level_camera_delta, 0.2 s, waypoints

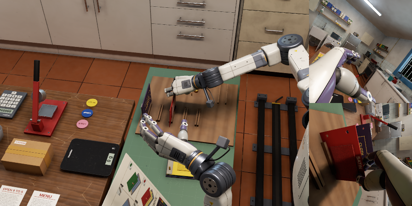R 55 1202 1263, -18 80 57, -98 -8 -19, 20, tips 17 49 120, 21 86 125, 4 82 125, -10 40 66, -21 39 60. L -2 817 748, -19 11 98, 93 34 14, 96, tips 15 12 123, 21 -106 124, 4 -106 125, -13 -107 122, -28 -104 102. Base. Camera 1304, -3 71 71, 100 4 0

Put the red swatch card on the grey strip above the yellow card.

R500500500500500500480t503512493i502487499m499489498r500500499l500500500 B500500500
